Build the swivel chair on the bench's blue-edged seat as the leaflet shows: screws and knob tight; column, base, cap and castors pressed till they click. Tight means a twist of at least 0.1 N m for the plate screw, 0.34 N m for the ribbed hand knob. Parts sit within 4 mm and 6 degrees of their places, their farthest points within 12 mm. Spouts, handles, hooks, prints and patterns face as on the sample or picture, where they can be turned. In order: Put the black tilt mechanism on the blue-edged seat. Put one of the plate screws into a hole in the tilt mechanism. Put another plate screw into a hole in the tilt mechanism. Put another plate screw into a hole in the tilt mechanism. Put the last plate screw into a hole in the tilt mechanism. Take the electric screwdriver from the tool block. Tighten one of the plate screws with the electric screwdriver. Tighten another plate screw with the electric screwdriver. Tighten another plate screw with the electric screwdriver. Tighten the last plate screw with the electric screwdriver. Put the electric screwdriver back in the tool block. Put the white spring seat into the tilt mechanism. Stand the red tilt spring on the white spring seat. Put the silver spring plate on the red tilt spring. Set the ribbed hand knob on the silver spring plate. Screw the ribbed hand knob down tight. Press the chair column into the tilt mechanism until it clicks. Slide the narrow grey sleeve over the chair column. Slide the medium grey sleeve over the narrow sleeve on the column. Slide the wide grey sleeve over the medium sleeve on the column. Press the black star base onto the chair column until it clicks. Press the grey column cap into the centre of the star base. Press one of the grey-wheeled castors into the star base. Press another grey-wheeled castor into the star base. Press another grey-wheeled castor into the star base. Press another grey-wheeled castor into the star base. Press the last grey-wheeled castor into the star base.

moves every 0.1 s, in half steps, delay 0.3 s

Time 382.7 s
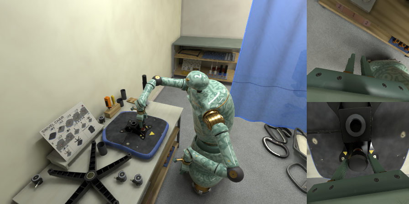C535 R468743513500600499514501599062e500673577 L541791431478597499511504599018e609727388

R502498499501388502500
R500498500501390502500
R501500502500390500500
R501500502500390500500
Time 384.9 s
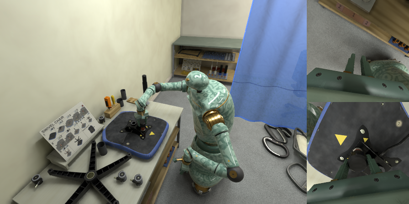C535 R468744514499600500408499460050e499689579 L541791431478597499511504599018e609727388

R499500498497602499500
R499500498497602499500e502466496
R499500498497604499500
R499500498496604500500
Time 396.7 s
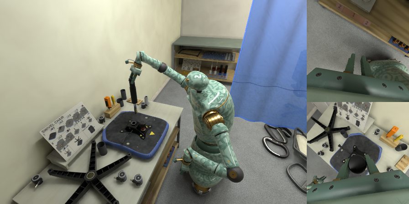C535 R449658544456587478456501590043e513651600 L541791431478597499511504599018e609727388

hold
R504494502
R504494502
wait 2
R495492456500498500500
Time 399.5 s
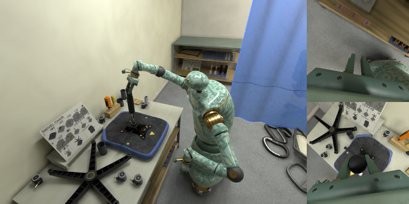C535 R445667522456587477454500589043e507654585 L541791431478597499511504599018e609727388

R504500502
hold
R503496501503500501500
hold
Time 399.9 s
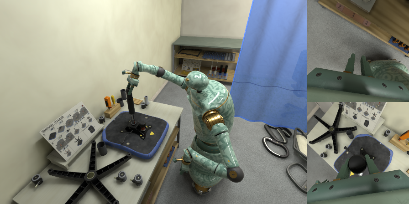C535 R445669522457587477454501589043e507655586 L541791431478597499511504599018e609727388

R503498501
R502508503
R502520503
R502526503
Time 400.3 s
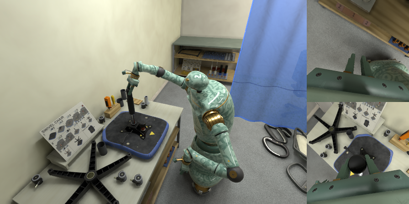C535 R445669522456587477454500589043e507655586 L541791431478597499511504599018e609727388

R501524502
R503514501
hold
hold
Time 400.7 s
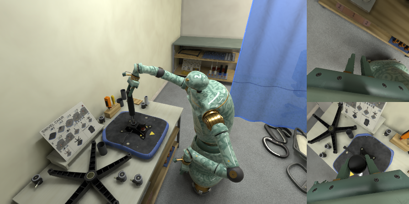C535 R445673522456587477454501589043e506658588 L541791431478597499511504599018e609727388

hold
R502500503
R502506503
R502510503
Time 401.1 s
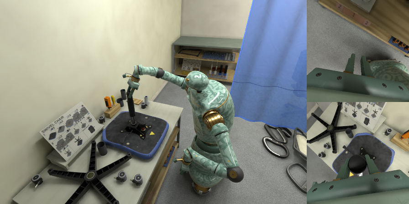C535 R445676522456587477454500589043e506659588 L541791431478597499511504599018e609727388

R501516502
R498522501
R497526502
hold
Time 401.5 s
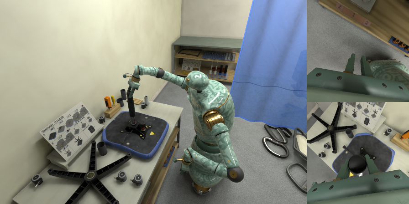C535 R445676522456587477454500589043e506659589 L541791431478597499511504599018e609727388

R498526504
hold
hold
R499518505 L469468490504498511500
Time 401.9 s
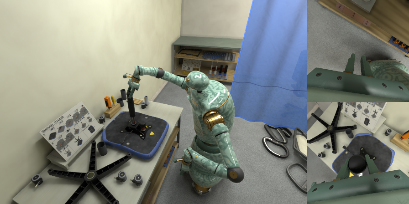C535 R445676521456587477454500589043e506659589 L541791431478597499511504599018e609727388

R499514505501500497519 L439436480510496522500
R499512505 L430422479511498523500
R500502504500500500500 L432420479510498522500
R511472503 L437418479509498523500e487454482
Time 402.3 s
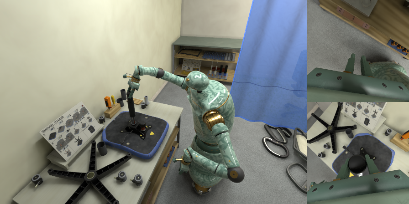C535 R445676521456587477454500589043e506659589 L537787429472596501510502599018e609725387

R517444506500500500525 L443420482508498521500e487460486
R525416511 L464450491e492478491
R528406512 L489482497e496494498
R520434507 L500498500
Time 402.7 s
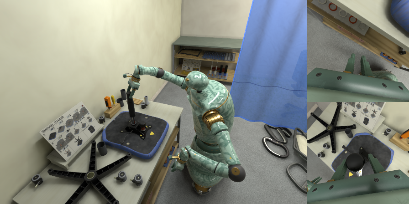C535 R446674523456587478454500589077e506659589 L522770425457590507509497600018e605714381

hold
hold
hold
R503498501
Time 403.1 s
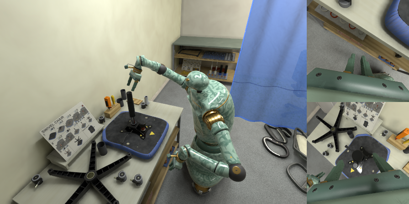C535 R450659524456587477454500589087e510650587 L519766424454589508508496600018e604711380

hold
hold
L503500501
hold
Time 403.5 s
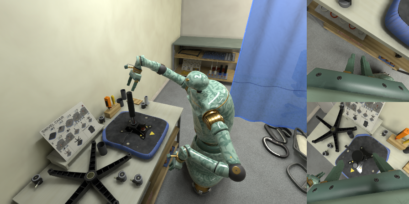C535 R450659524456587478454500589087e510649587 L519766424454589508508496600018e604711380

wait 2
B499499500
B497496501
B494491502
B491486502
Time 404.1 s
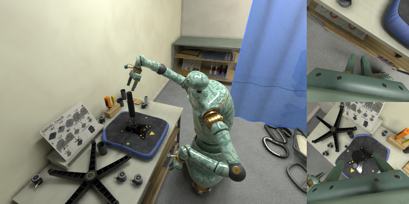C535 R450659524456587478454500589087e510649587 L519766424454589508508496600018e605711380

B487481503
B484477503
B481472504
B478468505
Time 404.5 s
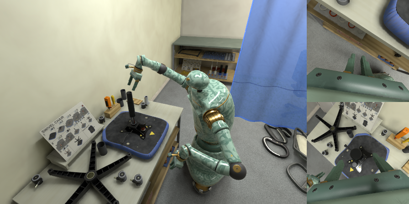C535 R452659527456587478454500589087e512649590 L522766427454589507508496600018e607711384

B475464506
B473461506
B471458507
B469455507
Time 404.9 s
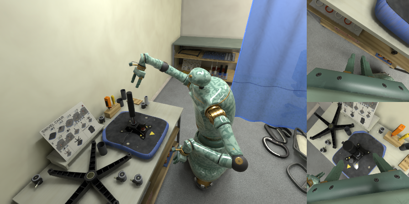C535 R458659538457587477453500588087e517649601 L529766439454589507507496600018e615711396

B467452507
B466450507
B465448508
B464447509
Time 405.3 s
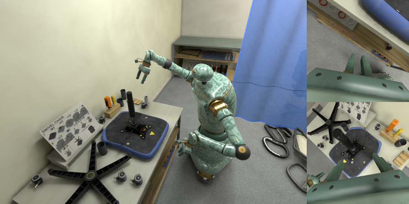C535 R467659554457587476451500587087e525649619 L540766456454589506505496600018e627711415

B464447509
B463446508
B463446508
B464447508
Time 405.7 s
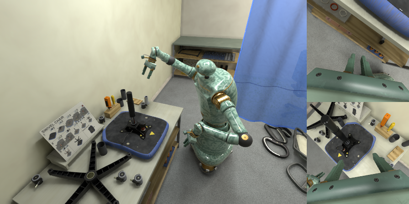C535 R478659574458587475449500586087e534649640 L553766478454589505503496600018e641711439

B465448508
B465449508
B466451508
B468454507
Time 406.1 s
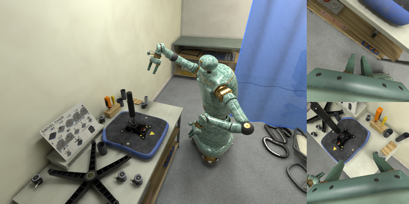C535 R489659596458587474447500585087e544649663 L567766502454589504500496600018e655711465

B470456507
B472459506
B474462506
B477466505
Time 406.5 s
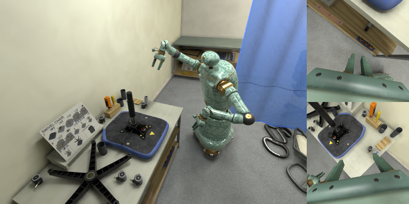C535 R499659616459587473445500584087e552649684 L579766523454589503498496600018e668711489

B479470505
B482474504
B485479503
B489483502
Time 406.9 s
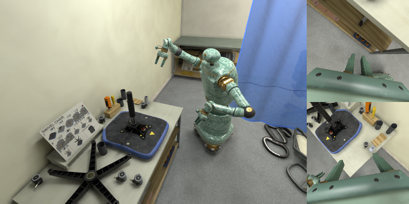C535 R506659631459587472444500583087e558649701 L587766541454589502496496600018e677711507

R499500498 B492488502
B495493501
hold
B501499500
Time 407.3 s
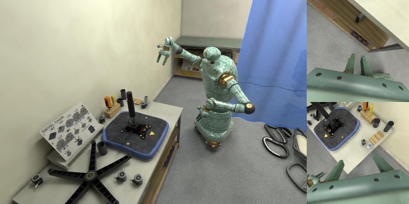C535 R510659641460587472443500582087e561649711 L592766551454589501495496600018e682711518

B503498501
L500498500 B504496501
B505495501
B507494501
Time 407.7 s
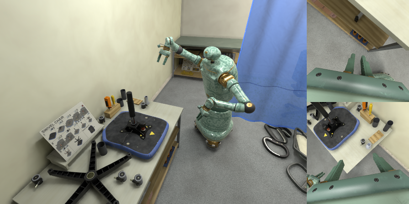C535 R510659642460587472443500582087e561649712 L593766552454589501495496600018e683711520

B508492502
B509491502
B511490502
B513489502
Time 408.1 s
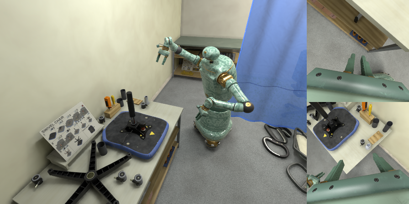C535 R508659643460587472442500582087e559649713 L591766553454589501495496600018e681711522

B514487503
B514486503
B515485503
B517484503
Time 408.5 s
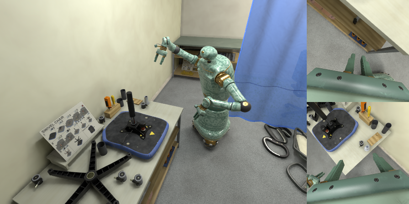C535 R502659645460587472442500581087e553649715 L586766556454589501494496600018e676711524

B519483503
B519482503
B520481504
B520481504
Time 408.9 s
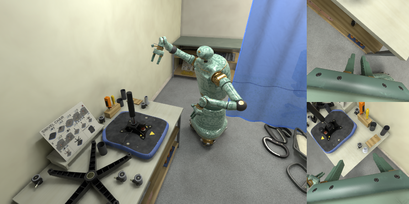C535 R494659648460587471441500581087e544649718 L579766559454589500493496600018e669711529

B521480504
B522479504
B523479504
B523479504
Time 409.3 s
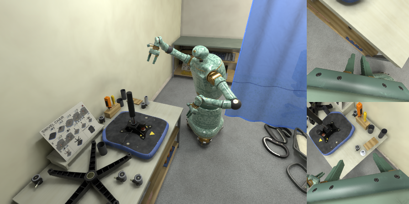C535 R484659651461587471440500580087e533649722 L569766563454589500492496600018e661711534

B524478504
B524477505
B524477505
B524478504
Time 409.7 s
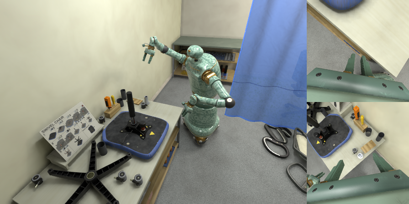C535 R472659655461587470439500579087e521649727 L559766568454589499491496599018e650711540

B524477504
B524477505
B524477505
B524478504
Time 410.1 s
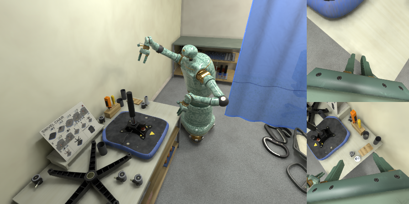C535 R460659658461587470438500579087e507649731 L547766573454589499489496599018e639711546

B524478504
B523478504
B523479504
B522480504
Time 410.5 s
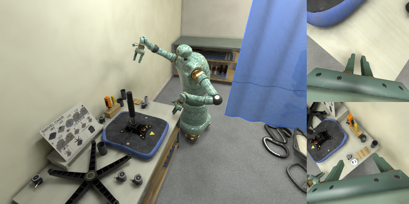C535 R447659662462587469437500578087e494649735 L536766578454589498488496599018e628711552

B521480504
B521480504
B520481504
B519483504
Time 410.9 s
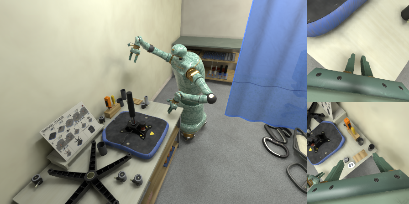C535 R435659665462587469436500577087e481649739 L525766582454589497487496599018e618711557

B518483503
B517484503
B516485503
B515486503
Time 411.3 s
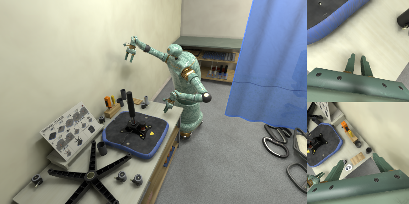C535 R425659668463587468435500576087e470649742 L515766586454589497486496599018e608711562

B513487502
B512489502
B511490502
B510491502
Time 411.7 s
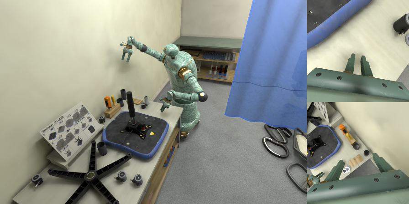C535 R416659670463587468435500576087e460649744 L508766588454589497485496599018e601711566

B508492502
B506494501
B505495501
B504497501
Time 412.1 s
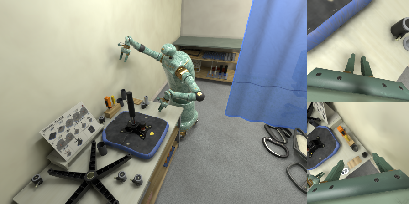C535 R410659671463587468434500575087e454649746 L502766590454589496484496599018e596711568

B502498500
hold
hold
hold
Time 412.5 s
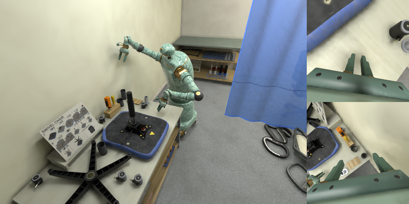C535 R408659672463587468434500575087e451649747 L500766591454589496484496599018e593711569

hold
hold
R502506499
R498544485496504505500
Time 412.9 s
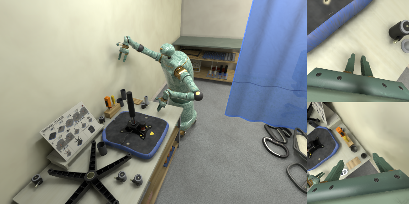C535 R408659672463587468434500575087e451649747 L500766592454589496484496599018e593711569

R492584470493506511500
R488606463491508512500
R489606462491508512500
R492606463491508512500
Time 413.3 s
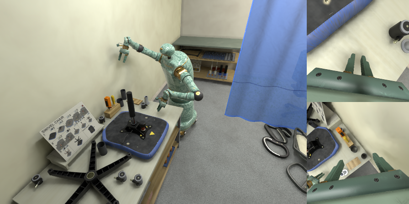C535 R407663671461586467435500576087e450652748 L500766592454589496484496599018e593711569

R491606461492508514500
R489604462492508514500
R491606461491506512500
R492606463489506513500
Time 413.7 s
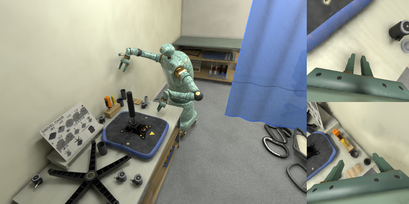C535 R405686663452580465440499580087e444665750 L500766592454589496484496599018e593711569

R490606464489508513500
R490606464492508514500
R490606464492508514500
R490606464492508514500e507566464
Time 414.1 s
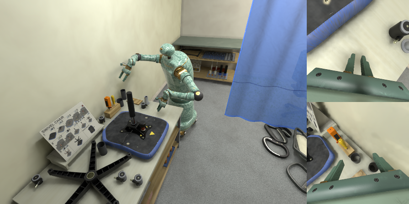C535 R403709654442572462444499583087e441679747 L500766592454589496484496599018e593711569

R489606465492508514500e512566461
R490604464490508515500e516570456
R490598467491508512500e520568458
R493560481495504507500e514542473
